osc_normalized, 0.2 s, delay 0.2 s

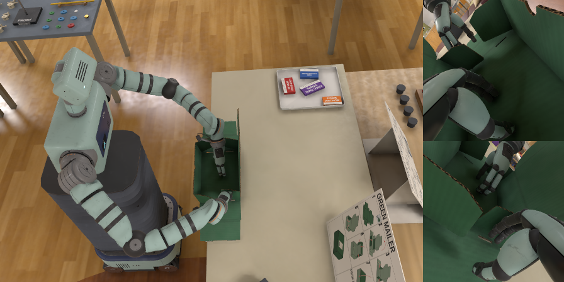R 543 -191 38, 5 9 -99, 38 92 10, 43, tips 13 12 104, 18 67 105, 3 67 105. L 521 -3 15, 0 0 -100, -22 98 0, 44, tips 13 -11 105, 18 -68 105, 4 -67 105. Base. Camera 660 -950 1519, -10 59 -80, 99 2 -11

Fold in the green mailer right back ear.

[0.003, -0.005, -0.034, -0.005, 0.001, 0.025, -0.06, 0.000, 0.000, 0.000, 0.000, 0.000, 0.000, 0.000, 0.000, 0.000, 0.002, 0.005, -0.002, 0.000, 0.000, 0.000, 0.28, 0.000, 0.000, 0.000, 0.000, 0.000, 0.000, 0.000, 0.000, 0.000, 0.000, 0.000, 0.000]
